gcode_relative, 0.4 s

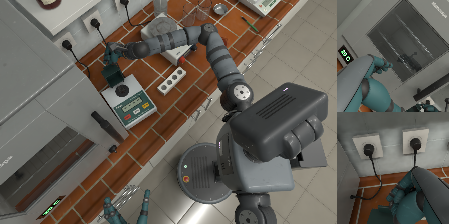R 555 -432 146, 60 26 -75, 39 -92 -1, 0, tips 21 44 80, 17 48 125, 6 44 75, -10 40 66, -22 39 60. L 425 116 282, 15 -99 -1, -99 -15 -5, 96, tips 15 12 123, 21 -106 124, 4 -106 125, -13 -107 122, -28 -104 102. Camera 312 89 958, -2 -33 -94, -100 4 1

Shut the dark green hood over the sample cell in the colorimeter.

T1 G91 G1 X-20.5 Y31.6 Z7.5
T2 G91 G1 X-0.2 Y0.3 Z0.1
